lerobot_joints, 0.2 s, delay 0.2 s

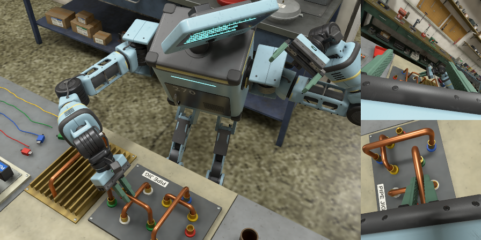R joints 114 27 -74 77 -81 71 -30, 628 -52 111, 13 57 -81, 98 -21 1, 14. L joints 84 81 26 139 -85 78 67, 324 318 462, 94 -34 -7, -29 -86 42, 110. Torso joints 378. Base. Camera 1163 300 1064, -67 -23 -71, -34 94 1
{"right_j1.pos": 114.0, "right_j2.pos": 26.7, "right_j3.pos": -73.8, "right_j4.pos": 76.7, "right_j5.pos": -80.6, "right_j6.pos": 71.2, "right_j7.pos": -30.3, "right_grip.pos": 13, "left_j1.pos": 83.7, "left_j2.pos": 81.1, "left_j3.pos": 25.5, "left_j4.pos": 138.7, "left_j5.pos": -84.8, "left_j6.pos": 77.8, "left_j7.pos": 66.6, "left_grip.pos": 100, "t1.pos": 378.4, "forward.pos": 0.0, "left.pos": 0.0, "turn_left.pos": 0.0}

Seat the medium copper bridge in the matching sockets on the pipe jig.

{"right_j1.pos": 113.0, "right_j2.pos": 26.8, "right_j3.pos": -74.0, "right_j4.pos": 76.9, "right_j5.pos": -80.9, "right_j6.pos": 70.5, "right_j7.pos": -31.0, "right_grip.pos": 0, "left_j1.pos": 83.7, "left_j2.pos": 81.1, "left_j3.pos": 25.6, "left_j4.pos": 138.7, "left_j5.pos": -84.8, "left_j6.pos": 77.9, "left_j7.pos": 66.6, "left_grip.pos": 100, "t1.pos": 378.5, "forward.pos": 0.0, "left.pos": 0.0, "turn_left.pos": 0.0}
